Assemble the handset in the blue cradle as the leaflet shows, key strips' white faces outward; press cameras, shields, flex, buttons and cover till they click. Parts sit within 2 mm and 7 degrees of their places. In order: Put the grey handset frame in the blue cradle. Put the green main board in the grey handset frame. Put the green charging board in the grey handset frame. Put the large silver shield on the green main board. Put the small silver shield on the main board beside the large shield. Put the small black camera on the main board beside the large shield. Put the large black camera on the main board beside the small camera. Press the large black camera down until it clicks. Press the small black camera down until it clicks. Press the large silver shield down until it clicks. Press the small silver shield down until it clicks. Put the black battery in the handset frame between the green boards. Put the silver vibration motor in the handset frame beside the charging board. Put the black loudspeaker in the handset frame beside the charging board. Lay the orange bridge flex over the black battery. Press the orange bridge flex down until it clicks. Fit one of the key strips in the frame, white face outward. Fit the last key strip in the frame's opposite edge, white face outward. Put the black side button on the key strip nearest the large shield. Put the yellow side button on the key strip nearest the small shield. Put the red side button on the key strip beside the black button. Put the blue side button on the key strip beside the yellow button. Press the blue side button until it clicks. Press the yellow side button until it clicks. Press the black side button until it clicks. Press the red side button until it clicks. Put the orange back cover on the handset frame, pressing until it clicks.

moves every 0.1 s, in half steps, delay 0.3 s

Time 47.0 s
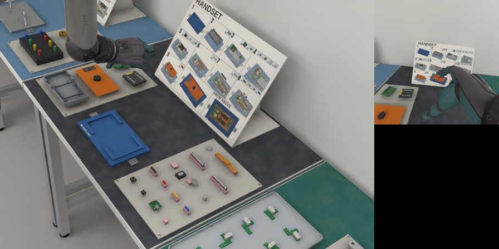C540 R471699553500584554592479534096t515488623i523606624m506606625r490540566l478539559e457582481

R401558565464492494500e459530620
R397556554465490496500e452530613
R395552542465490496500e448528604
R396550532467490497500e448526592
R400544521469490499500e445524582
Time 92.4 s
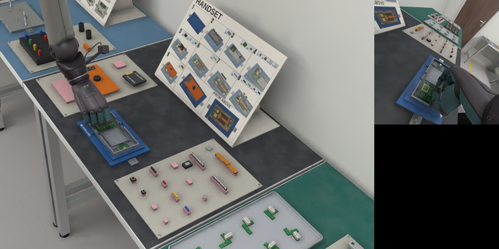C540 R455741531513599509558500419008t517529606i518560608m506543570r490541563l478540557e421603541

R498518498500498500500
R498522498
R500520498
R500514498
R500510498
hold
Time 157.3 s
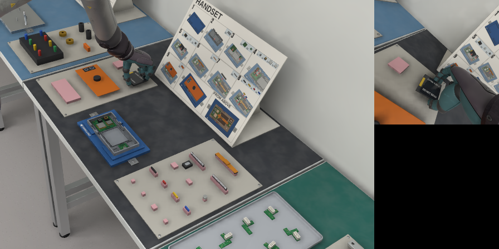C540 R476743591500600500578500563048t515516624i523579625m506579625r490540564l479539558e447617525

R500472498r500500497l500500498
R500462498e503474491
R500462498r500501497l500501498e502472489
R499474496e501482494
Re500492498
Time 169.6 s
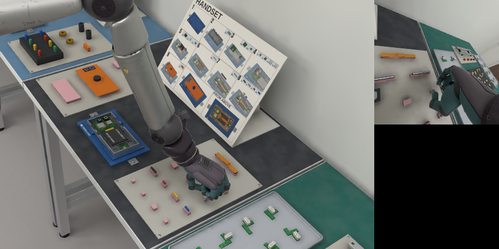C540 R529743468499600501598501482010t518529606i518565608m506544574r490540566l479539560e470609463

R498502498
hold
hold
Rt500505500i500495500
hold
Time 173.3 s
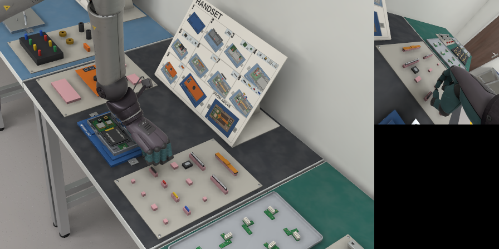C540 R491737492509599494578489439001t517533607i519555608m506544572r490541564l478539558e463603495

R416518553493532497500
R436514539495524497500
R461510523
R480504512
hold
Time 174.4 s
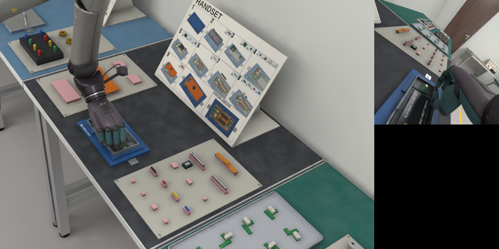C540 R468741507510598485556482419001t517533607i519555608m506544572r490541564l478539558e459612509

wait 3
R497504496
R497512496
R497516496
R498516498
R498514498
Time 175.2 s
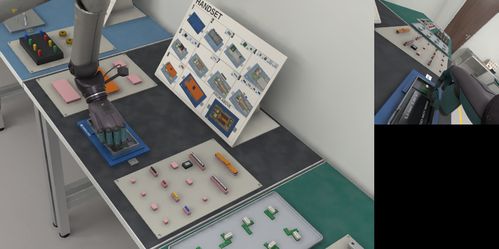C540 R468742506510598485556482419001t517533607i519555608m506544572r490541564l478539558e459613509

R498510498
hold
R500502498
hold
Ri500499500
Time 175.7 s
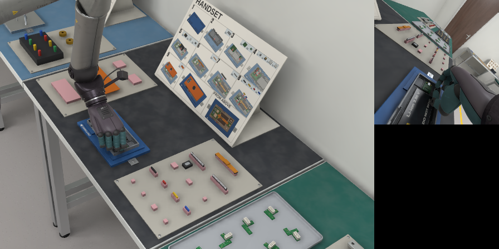C540 R468744506510598485556482419001t517533607i519555608m506544572r490541564l478539558e459616510

Rt500501500
Rt500499500i500501500
Rt500496501i500503500
Rt500495500i499505500
Rt500499500i499506500m500500501r500500501l500500501
Ri499506500
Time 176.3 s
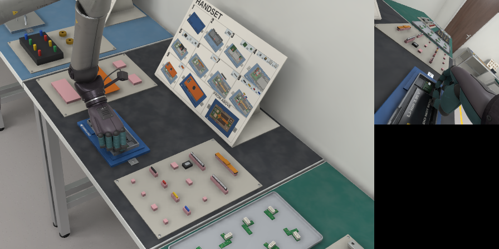C540 R468745506510598485556482419002t517533607i519555608m506544572r490541564l478539558e459616510

Rt500501500
hold
R498494498
R498488498
R500478498505500503500
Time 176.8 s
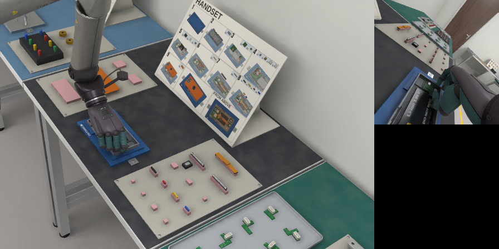C540 R468745506510598485556482419007t517531607i518562608m506544573r490541565l478539559e459616510

R499470496509500505500m500500501
R501464496516500510500r500500501
R501464496520500513500t500501499l501500501
R501468496521500515500i500499500m500500501
R501474496516500513500
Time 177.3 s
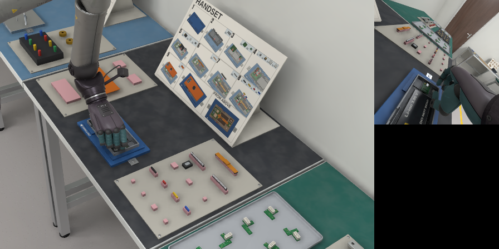C540 R468741506508599489557487419007t517531607i518563608m506543573r490541565l478539559e460611507

hold
hold
R498496498502500502500
hold
hold
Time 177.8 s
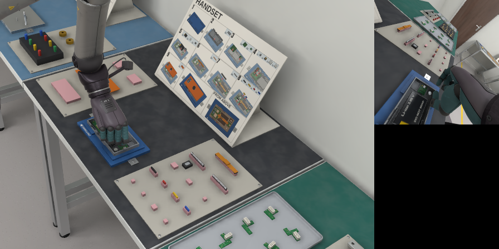C540 R468736506500600499557499418006t517532606i518562608m506543574r490541566l479539560e461603499

hold
R519492495502500498500t500495501i499505500
R543486491503500495500
R576480483505500493500t500496500
R600482477507498491500i500501500
R617488474508498488500
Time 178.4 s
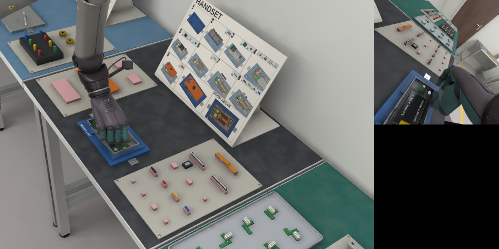C540 R469735506500600500557500418010t517529607i517565608m506543574r490541566l479539560e461601497

R627498473510498486500
R630508474510498486500
R627516473508498487500
R622526476508498488500
R611536475506498489500
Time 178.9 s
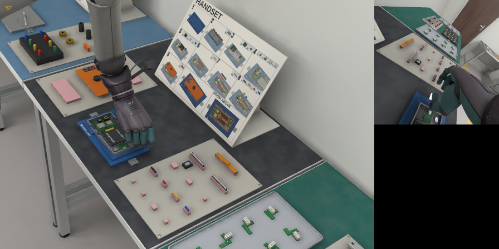C540 R491733502507600505558500418013t517527606i517567608m506543574r490541566l479539560e464600490

R590536481507498491500
R566530485505500493500
R539518491503500495500
hold
hold
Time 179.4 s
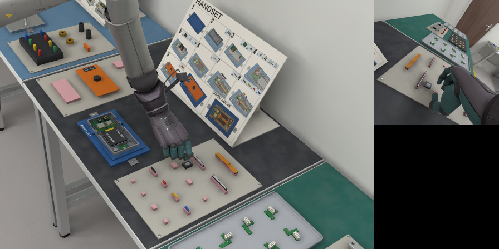C540 R512739499513599510559500419013t517527606i517567608m506543574r490541566l479539560e467607485

R500500498
hold
hold
hold
hold
R496498501
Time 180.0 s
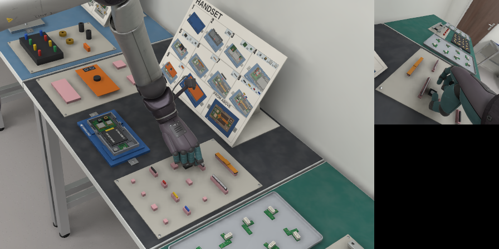C540 R517741497515598511559500419013t517527606i517567608m506543574r490541566l479539560e468611485

hold
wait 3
R498514498
R498528498e506530499
R498536500
R498534500
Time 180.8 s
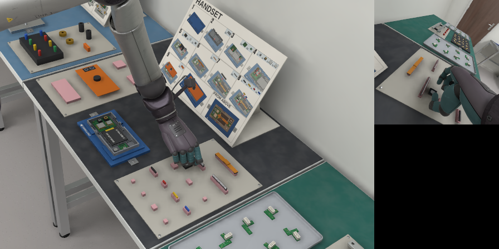C540 R517741498515598511559500419013t517527606i517567608m506543574r490541566l479539560e468611485

R498522500
hold
hold
hold
Rt500505500i500495500
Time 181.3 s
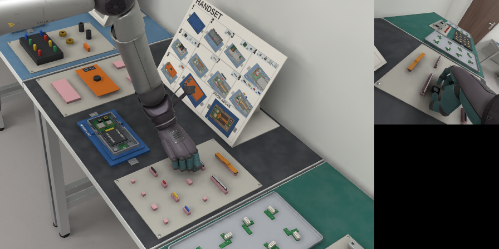C540 R517747498515598511559500419013t517527606i517567608m506543574r490541566l479539560e469616485

hold
Ri501495500
Rt500502500i501495500
Ri501495500
Rt500498500i500499500
Rt500500499i500499499m500500498r500500499l500500499
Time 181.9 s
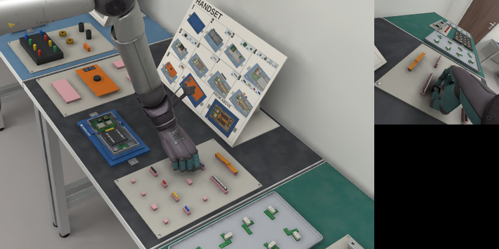C540 R517748498515598511559500419006t517532606i518562608m506543574r490541566l479539560e469617485

Rm500500497r500500498l500500498
R500496498t500502499i500497499r500500497
R500490498m500500498l500500498
R500480498
R498468498m500500499r500500499
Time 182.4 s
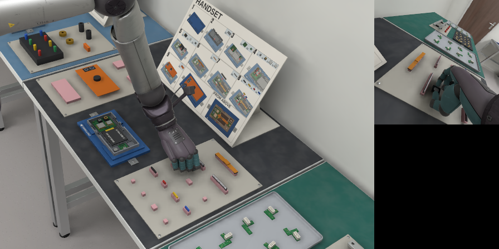C540 R517748498515598511559500419006t517531606i518560608m506544573r490541565l479539559e469617485

R498460498m500500499l500501499
R498468498
hold
hold
hold
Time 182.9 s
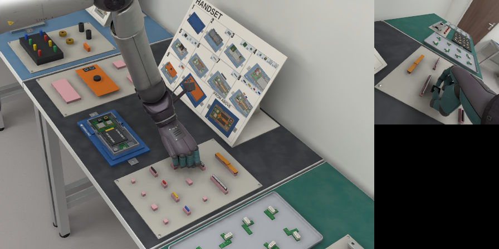C540 R517743498515598511559500419006t518531607i518560609m507544570r490540562l479540556e469612484

hold
R492494503500492500500
R485492507498484500500
R475488510496472501500
R467486512494464501500
R460484515494458501500
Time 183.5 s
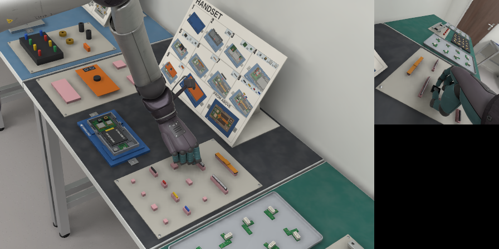C540 R517741498515598511560500420006t518531607i518560609m507544570r490540562l478540556e468610484

R458486515492454501500
R458488517492454499500
R458490517492454499500
R458490517494454499500
R458492517494454499500
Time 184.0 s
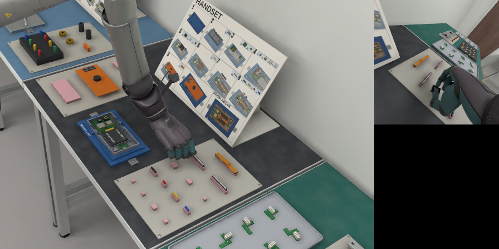C540 R511739500512599511577498436006t518531607i518560609m507544570r490540562l478540556e467606486

R458494517494454499500
R458496517494454499500
R458496517493454497500
R458496515493454497500
R458498515493454495500e504502489
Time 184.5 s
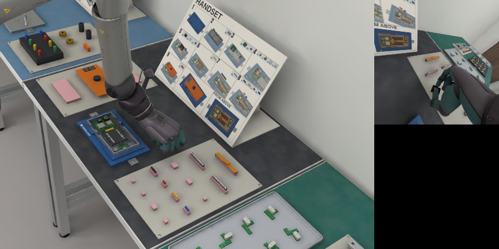C540 R503737504509599509593494464006t518531607i518560609m507544570r490540562l478540556e465602487

R458498515493454495500e504502489
R456500515493454495500e506506487
R456500517495454497500e504506489
R458502517495454495500
R458502515495454495500
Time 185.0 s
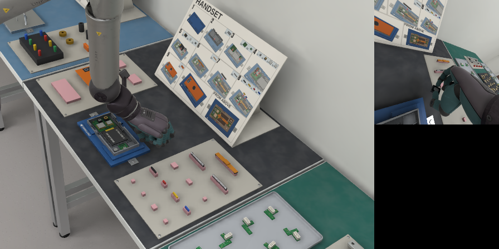C540 R494737508509599506600491500006t518531607i518560609m507544570r490540562l478540556e466602486

R458504515495454495500
R456506515497454494500
R458510515497454494500
R460510515497458494500
R465510512497464494500
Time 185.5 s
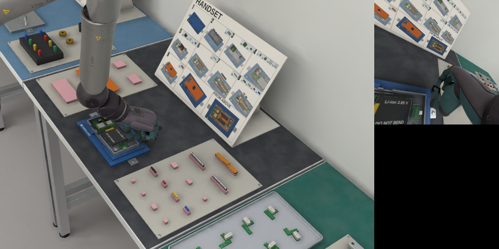C540 R485737511511599505594488532006t518531607i518560609m507544570r490540562l478540556e466604485

R473506511499472496500
hold
hold
hold
hold
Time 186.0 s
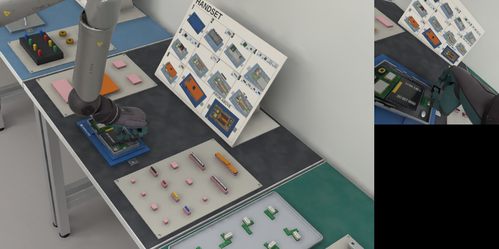C540 R478739514513599506582486555006t518531607i518560609m507544570r490540562l478540556e467606485

R498510498500498498500
R498520498498498498500
R500524498
R500520500
R498514498
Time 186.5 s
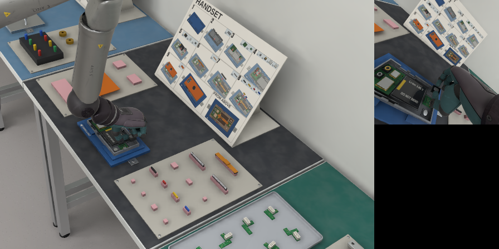C540 R478741514513599506581486557006t518531607i518560609m507544570r490540562l478540556e467608485

R496508499
R494502499
hold
R494502501
hold
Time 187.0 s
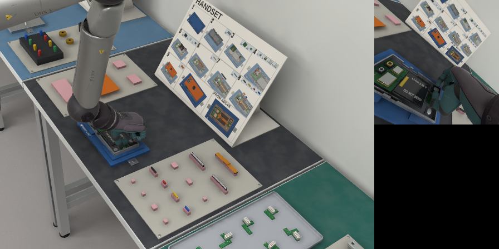C540 R478744514513599506580486558006t518531607i518560609m507544570r490540562l478540556e468611486

hold
R498502498
Rt499500500i500499499
Rt500499500i500501500
Rt500496500i499503500
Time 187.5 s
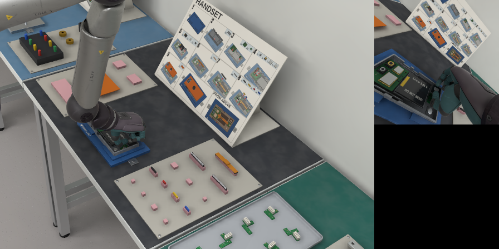C540 R477744514514599506580486558005t517532606i518560609m507544570r490540562l478540556e468611487

Ri499504500
Rt500498500
Ri500502500
hold
Ri500501500
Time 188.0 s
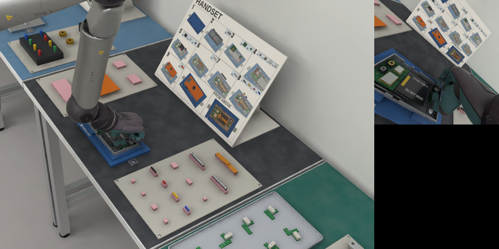C540 R477744514513599506580486558011t517528606i517564608m507544570r490540562l478540556e468612487

R498494498
R498488498
R500478498498500502500i499502500m500500501r500500501l500500501
R500470500497500507500i500501500m500500503r500500502l500500502
R502464500494500513500
R500462500493500517500i500499499m500500503r500500502
R502466500493500519500l500500501
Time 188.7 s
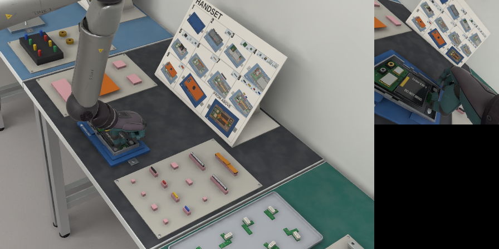C540 R477742514512599505581487558012t517528606i517566608m507543571r490540563l478540557e467608486

R500472500494498515500
R500482500496500511500t500501500r500500501
Rl501499501
R498496500498500502500
hold
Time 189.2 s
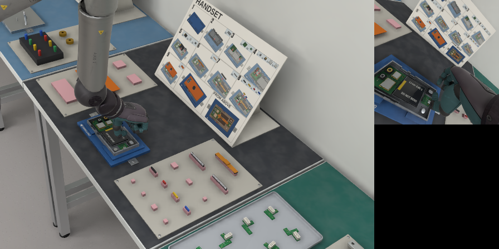C540 R477736514502600501581498558011t517528606i517566608m507543574r490540565l478540559e465599486

hold
hold
R523494494t500499500
R551488487
R588480479
R613478475
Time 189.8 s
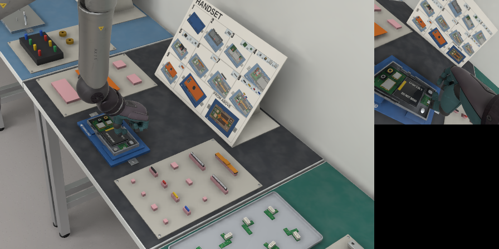C540 R477735514500600500581500558011t517529606i517566608m507543574r490540566l479539559e464597486

R631482470
R639488469
R640496466500502500500
R641502468
R641510468
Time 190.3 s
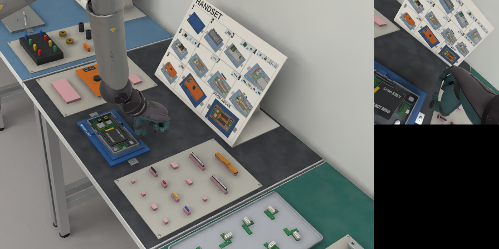C540 R497732511500600500581500558011t517528606i517566608m507543574r490540566l479539559e465595474

R641516468
R637524469
R629530468
R607530472
R580524479
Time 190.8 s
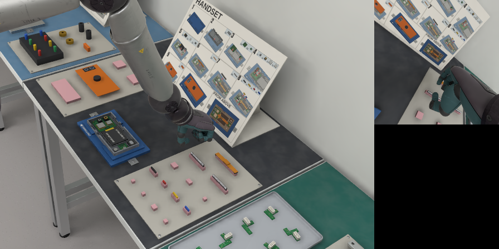C540 R522734506500600500581500558011t517528606i517566608m507543574r490540566l479539559e469604461

R546516486
hold
R506502499
hold
hold
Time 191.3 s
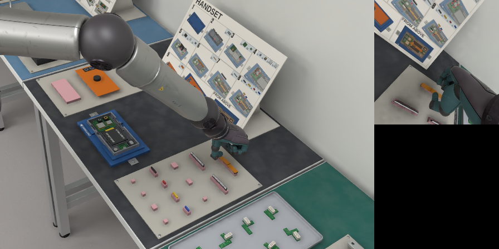C540 R544740500500600500582500558011t517528606i517566608m507543574r490540566l479539559e471625448

hold
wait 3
R496496501
hold
hold
R498498500
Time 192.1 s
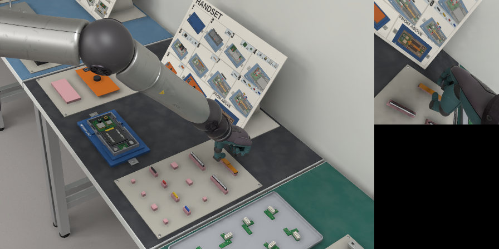C540 R544740500500600500582500558011t517528606i517566608m507543574r490540566l479539559e471626448

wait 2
R498514500500502500500
R498528498
R496536499
R498532498
R498520498
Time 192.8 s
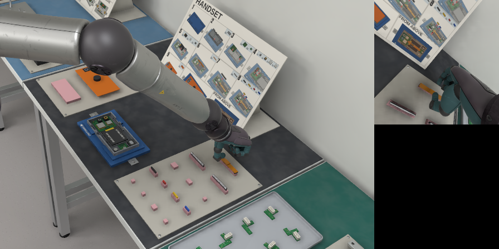C540 R544741500500600500582500557011t517528606i517566608m507543574r490540566l479539559e471627448

hold
hold
hold
Rt500505500i500495500
hold
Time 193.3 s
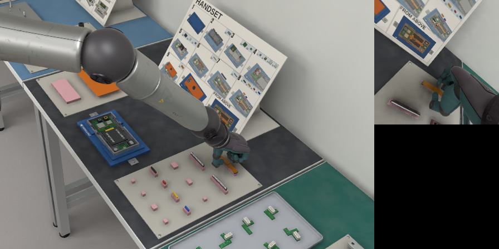C540 R544746500500600500582500557011t517528606i517566608m507543574r490540566l479539559e471631449

Ri500495500
Ri500495500
Rt500501500i500495500
Rt500502500i500495500
Rt501503500i501495500
Rt500500499i500499499
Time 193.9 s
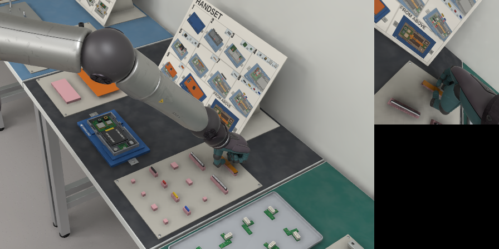C540 R544746500500600500582500557003t517533606i518559608m507543574r490540566l479539559e471631449

Rt501501498i501498498m500500498r500500498l500500499
Rm500500497r500500497l500500498
Rt500503499i500497499m500500497l500500497
R498490500m500500497r500500497
R498480500m500500497l500501498
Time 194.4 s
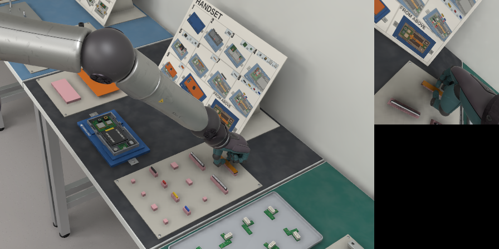C540 R544746500500600500582500557002t518533606i519556608m507543573r490540565l479539559e471631449

R498466500r499501498
R498460500
R498466500
hold
hold
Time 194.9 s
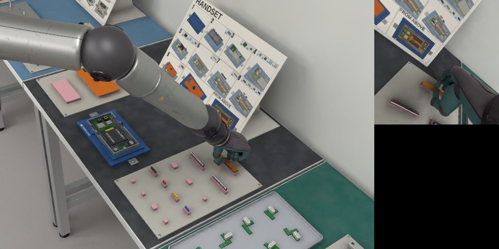C540 R544743500500600500582500557001t517534607i518556608m507544568r490541561l479540556e471627449

hold
hold
R475494508
R448490515
R411484525
R384482532502500502500
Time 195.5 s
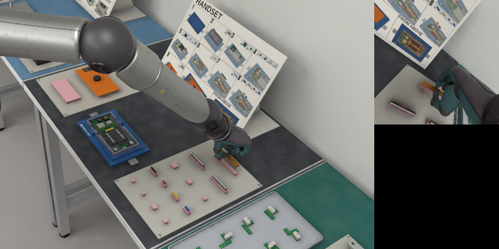C540 R544740500500600500582500557001t517534607i518556608m507543568r490541561l478540555e471624449

R366484535
R360486536
R358492534500500502500
R358494534500502502500
R358498534e483464578
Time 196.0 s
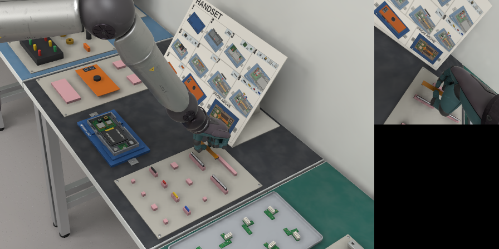C540 R525737506500600501582499557001t517534607i518556608m507543568r490541561l478540555e470607462

R358500536502500502500e482472576
R358504536e484486572
R358506536502500502500
R360512536
R368516532500500502500
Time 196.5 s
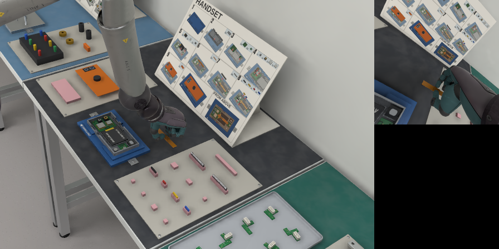C540 R496736513499600502582499557001t517534607i518556608m507543568r490541561l478540555e466599479

R387516527
R414514520500500502500
R447508513
hold
hold
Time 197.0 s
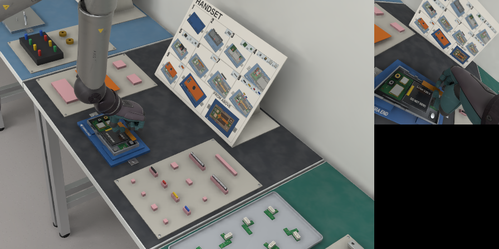C540 R472739520498600503582500557001t517534607i518556608m507543568r490541561l478540555e464601491

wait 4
R500500498
hold
hold
R500508498
R500518498502498500500
R500522498
